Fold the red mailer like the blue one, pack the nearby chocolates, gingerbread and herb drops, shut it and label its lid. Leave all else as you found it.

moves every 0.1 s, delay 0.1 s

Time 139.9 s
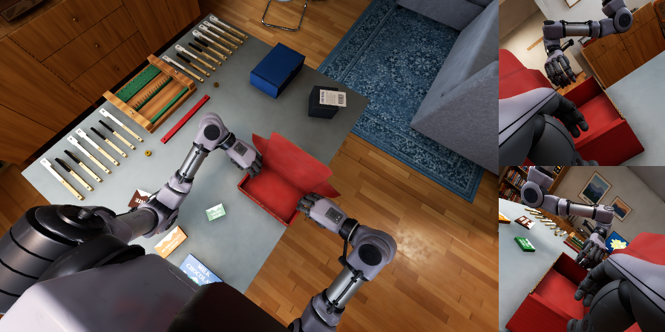C572 R549663262470591527432460561026t515527625i522567625m505567625r487568621l467569609e546650167 L497669302518597483419525553038t515481624i523427625m505427625r487427622l466426610e430650261

R521483468508505508500 L495504505503502504500t500499500
R521485467508504508500 L498508502501501502500
R521487467508503508500 L499509500
R521490469507502508500 L500508500
R520492471506502507500 L500510500
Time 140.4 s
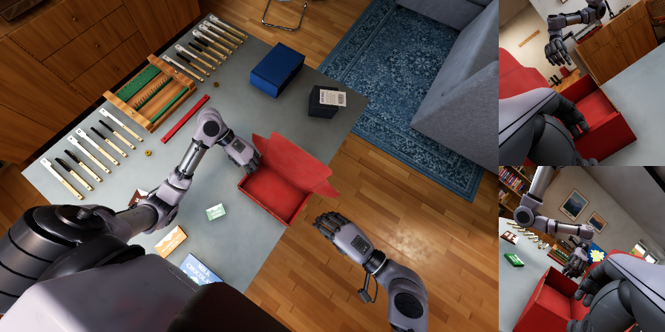C572 R559654246461582541442443559027t515526625i522567625m505567625r487568621l467569609e585616134 L495670303514598485420520556037t515480624i523427625m505428624r487427622l466426610e431650261

R520493473506502506500 L499512500
R515495482 L501513499
R507497493 L501514498m500500504
L500514499i500500501m500498505
Lm500497506
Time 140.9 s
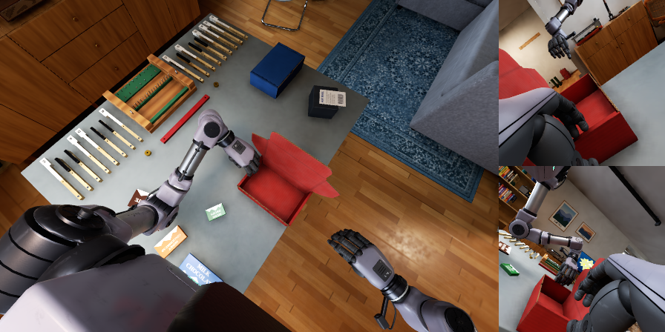C572 R566651238456577547447436556027t515526625i522567625m505567625r487568621l467569609e598593132 L496671303516598485421521557036t515480624i523428625m505429621r487427622l466426610e431650260

Lm500497507
hold
Lm500495508
Lm500494508
R501499499
Lm500493508
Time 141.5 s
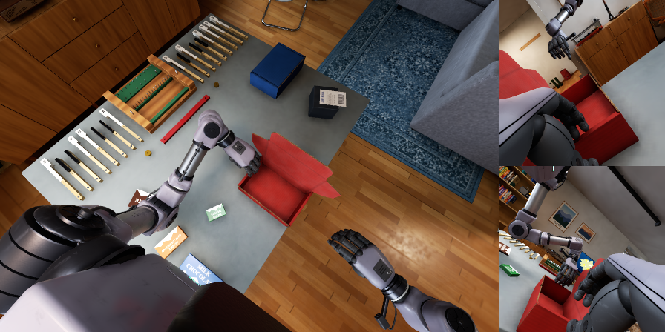C572 R566651238456577547447436556027t515526625i522567625m505567625r487568621l467569609e598593132 L496671303517598486421522557036t515479624i523427626m505430622r487427622l466426610e431650260

Lm500492508
hold
hold
Lm500492507
L500510499
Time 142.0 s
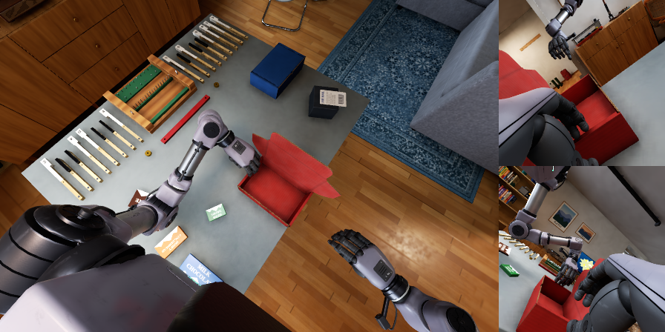C572 R566651238456577547447436556027t515526625i522567625m505567625r487568621l467569609e599593132 L496670303517597486421522557036t515479624i523427626m505430623r487427622l466426610e431650260

L499500499m500491507
L500491499
L500485499m500491503
L497480500500498501500m500501498
L491480501500495500500m500504496
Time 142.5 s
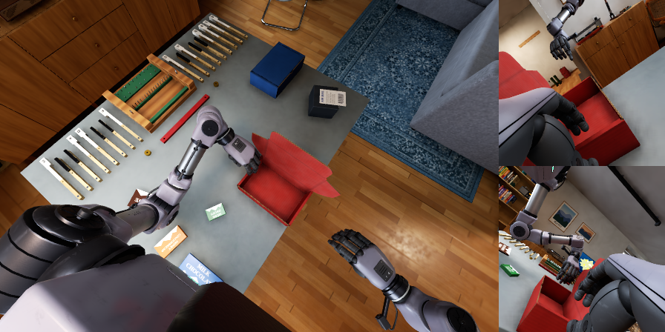C572 R566651238456577547447436556027t515526625i522567625m505567625r487568621l467569609e599592133 L495664303514598486419520556040t515479624i523427626m505422629r487427622l466426610e430650263

L483483500500491498500m500505496
L476486500500488497500
L471488500500485496500
L467490500500482496500
L470493499500484496500
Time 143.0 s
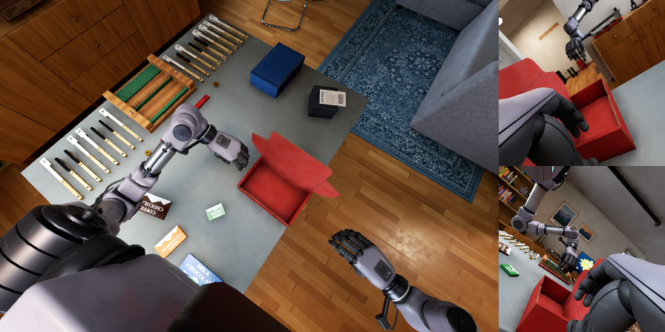C572 R566651238456577547447436556027t515526625i522567625m505567625r487568621l467569609e599592133 L483657303521597490410523536037t515479624i523427626m505427625r487427622l466426610e395637266

L482496499500490497500
L494499500
hold
hold
hold
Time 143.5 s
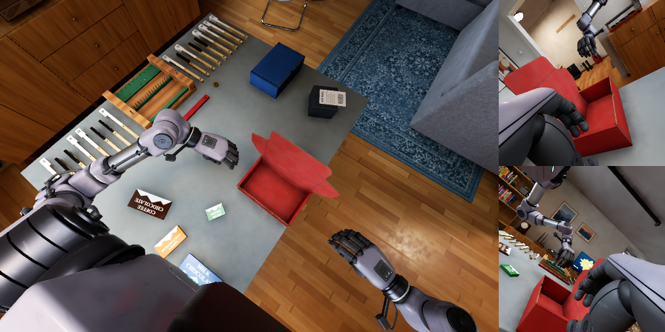C572 R566651238456577547447436556027t515526625i522567625m505567625r487568621l467569609e599593132 L479656303525597492407526528037t515479624i523427626m505427625r487427622l466426610e381625268

hold
L501500501
L501500501
hold
hold
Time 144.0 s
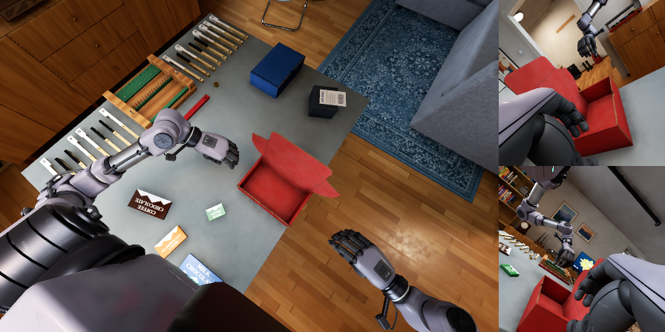C572 R566651238456577547447436556027t515526625i522567625m505567625r487568621l467569609e599593132 L479656303525597492408526528037t515479624i523427626m505427625r487427622l466426610e381625268

hold
Lt500502500i500497500
Lt500510502i501488502m500493501r501509496l501503499
Lt500521502i502477501m500482502r502526481l504519494
Lt500525499i502476499m500473500r502532460l506531478
Lt500522497i502481497m500475499r501521454l506530458
Li501490497m500485498r500506467l502515460
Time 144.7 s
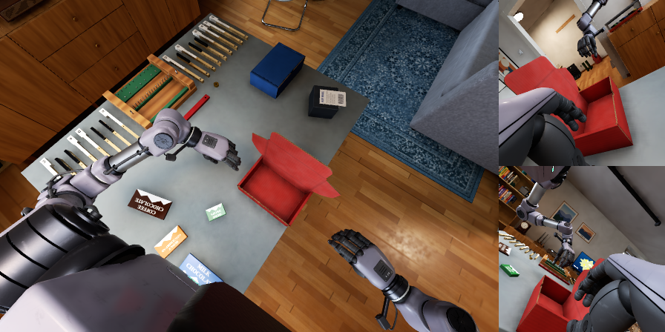C572 R566651238456577547447436556027t515526625i522567625m505567625r487568621l467569609e599593132 L479656303525597492408526528085t515503625i525401627m505404627r489459590l472455594e381625268

Lr500501488
Lr500499495
Lt500496502i500499500m500501500l500500497
L492504506498489506500t500495502i500501500m500504500
L481509514496473515500t500496501i500498499m500501500
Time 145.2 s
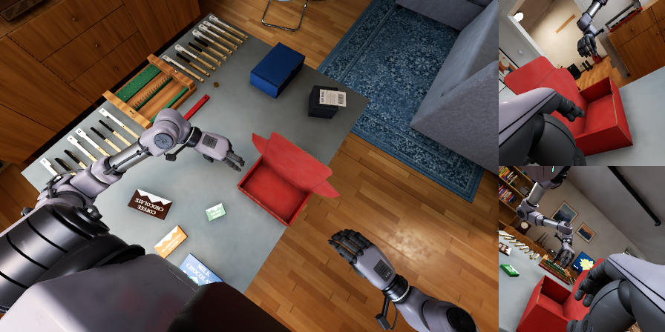C572 R566651238456577547447436556027t515526625i522567625m505567625r487568621l467569609e599593132 L479656303524597492407525527096t515510624i526398626m505395625r489460566l473463560e380624268

L472512520496463518500t500490502i500502501m500504501r500500498l500500499
L471513521497462516500t500499500i500501500m500502500r500501500l500499500
L469513522498463512500t500498501i500503501m500502500
L468513522500463508500t500493502i500505501m500504500r500500498l500500498
L467513521503464505500t500503500i500499500m500499500r500499500l500501500
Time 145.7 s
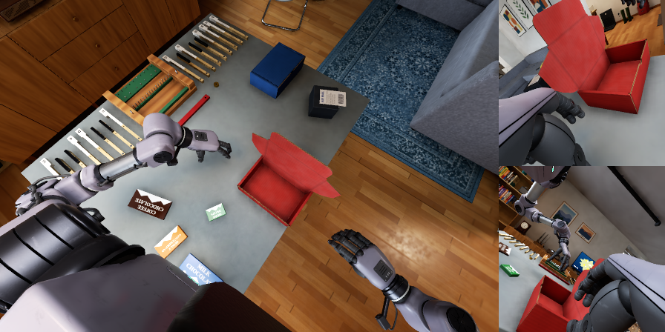C572 R566651238456577547447436556027t515526625i522567625m505567625r487568621l467569609e598593132 L466662312504600493404502472090t515505625i525400626m505399626r489460566l473462559e374619263

L469513520506467503500t500499500i500501500m500502500r500499500
L477510514505475502500t500506499i500497499m500499500r500500501l500500501
L489505506
L497502502501497501500
hold
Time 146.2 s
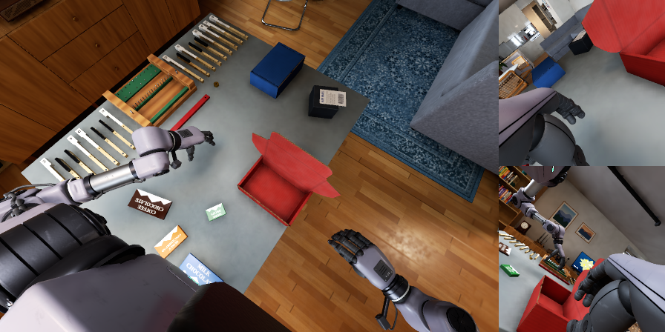C572 R566651238456577547447436556027t515526625i522567625m505567625r487568621l467569609e599593132 L453667320501600499428500431091t515506625i525400626m505399626r489460566l473463559e369615256

hold
hold
B498498501
B493493503
L500500499 B485487505
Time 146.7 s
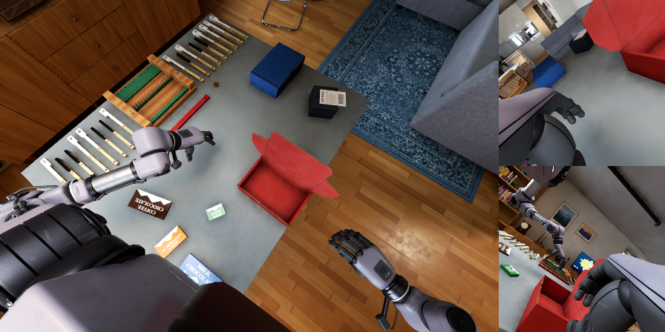C572 R566651238456577547447436556027t515526625i522567625m505567625r487568621l467569609e599593132 L453667321500600500428500431093t515507625i525399626m505399626r489460566l473463559e369616255

B477480508
B469474510
B463469513
B459464515
B455460517
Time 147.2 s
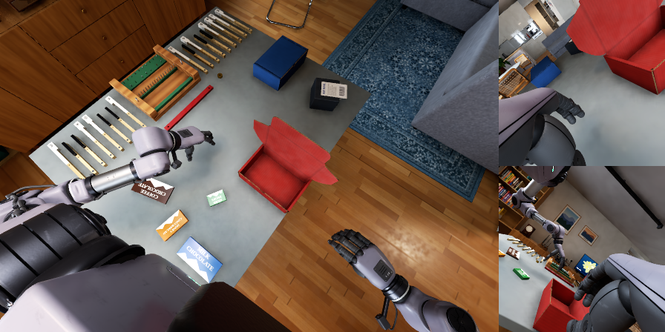C572 R566651238456577547447436556027t515526625i522567625m505567625r487568621l467569609e599593130 L453667320500600500428500431093t515507625i525399626m505399626r489460566l473463559e369616252

B450456518
B447454518
B445452519
B446452519
B446452520
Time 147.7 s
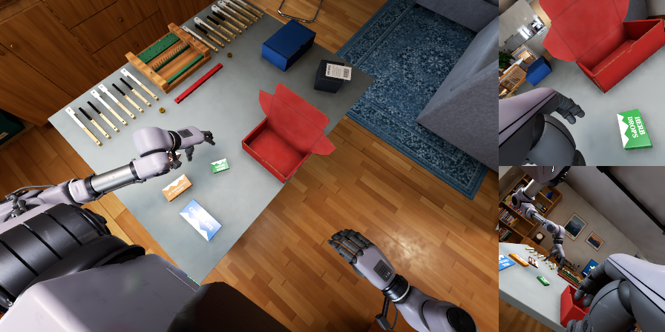C572 R566651238456577547447436556027t515526625i522567625m505567625r487568621l467569609e600593129 L453667320500600500428500431093t515507625i525399626m505399626r489460566l473463559e369616251

B448454519
B450456518
B453459517
B458463515
B463468513
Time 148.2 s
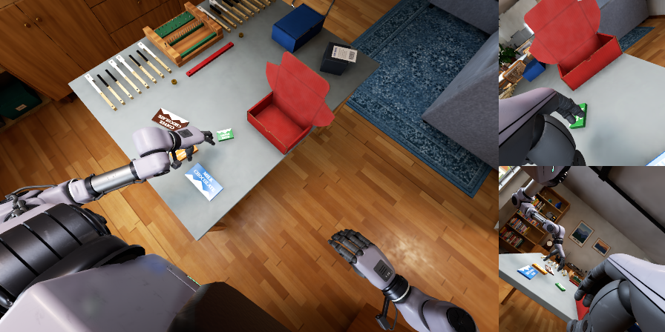C572 R566651238456577547447436556027t515526625i522567625m505567625r487568621l467569609e599593130 L453667320500600500428500431093t515507625i525399626m505399626r489460566l473463559e369616253

B469473511
B475478509
B482484506
B489491504
hold
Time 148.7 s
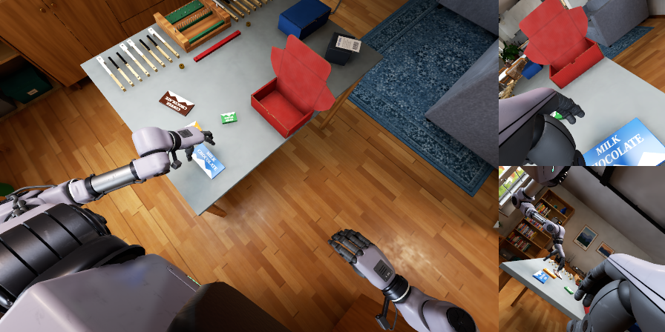C572 R566651238456577547447436556027t515526625i522567625m505567625r487568621l467569609e599593132 L453667320500600500428500431093t515507625i525399626m505399626r489460566l473463559e369616255

hold
hold
hold
hold
hold
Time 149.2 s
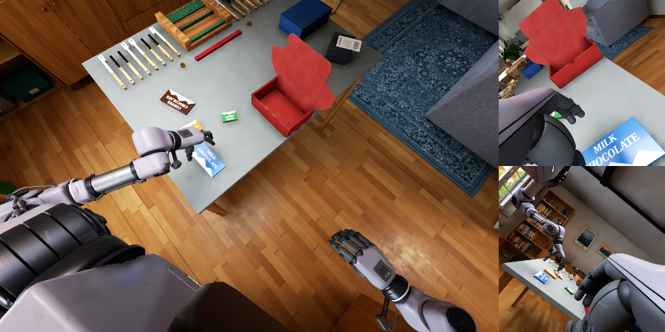C572 R566651238456577547447436556027t515526625i522567625m505567625r487568621l467569609e599593132 L453667320500600500428500431093t515507625i525399626m505399626r489460566l473463559e369616256

L502515501
L505529500500501500500
L508535498
L505530499
L501526501
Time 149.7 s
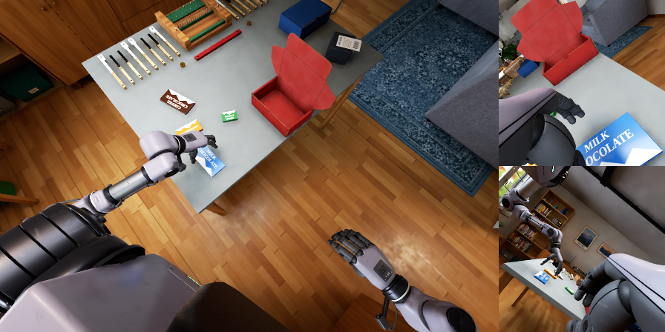C572 R566651238456577547447436556027t515526625i522567625m505567625r487568621l467569609e598593133 L455677320500600500427500432093t515507625i525399626m505399626r489460566l473463559e383632244

L500523500t500499500i500501500m500501500
L500518500t500496500i500505500m500504500
L500515500
L500509500t500499500i500499500m500500499
Lt500495501i500501500m500502500r500500499l500500499
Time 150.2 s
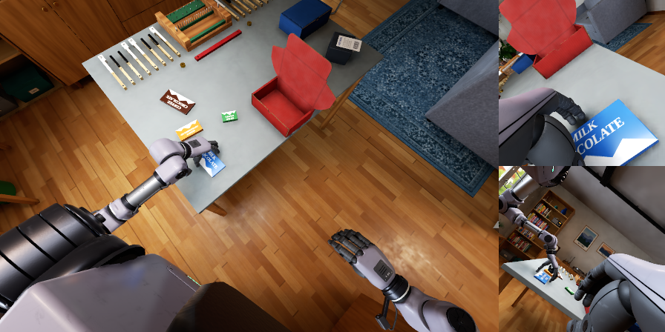C572 R566651238456577547447436556027t515526625i522567625m505567625r487568621l467569609e599593132 L455687321500600500427500432085t515503625i525404626m505403625r489460566l473463559e389637239

Lt500491501i500504500m500504500r500500497l500500497
hold
Li500503500r500500497l500500498
Lt501493500i500502500m500504500r500500497l500500498
Li500502500l500500498
